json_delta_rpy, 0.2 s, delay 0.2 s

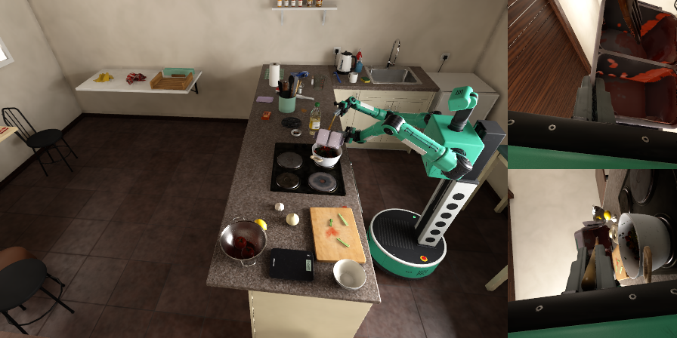R 736 -292 246, 52 85 -11, 0 -13 -99, 8. L 704 -25 259, 80 46 38, 11 50 -86, 3. Base. Camera 834 1632 1305, 21 -73 -65, -97 -25 -3

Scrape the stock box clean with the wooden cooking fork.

{"right": {"position": {"x": 2.4, "y": 26.3, "z": -0.1}, "rotation": {"roll": 0.3, "pitch": -0.1, "yaw": -0.2}, "grip": 0.00}, "left": {"position": {"x": 0.2, "y": 0.5, "z": -0.1}, "grip": 0.00}}
